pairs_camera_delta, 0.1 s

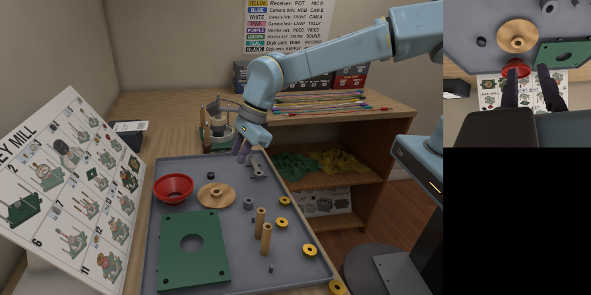R 35 10 613, -36 87 35, 36 48 -80, 27. Camera 451, 0 -86 -50

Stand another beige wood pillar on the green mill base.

position x=+19 y=+31 z=-44 rotation rx=+0.1 ry=+0.9 rz=-1.6
